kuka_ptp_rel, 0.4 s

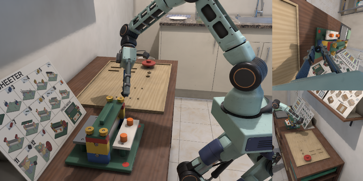R joints 43 35 5 93 35 79 -60, 466 -147 117, 10 69 -72, -14 73 67, 23. Torso joints 239. Base. Camera 503 746 548, -8 -90 -44, -100 9 -1

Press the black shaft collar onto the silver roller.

PTP_REL {A1 3.65, A2 -1.57, A3 6.37, A4 3.19, A5 -0.09, A6 -5.03, A7 -27.92}
GRIP(12.3)
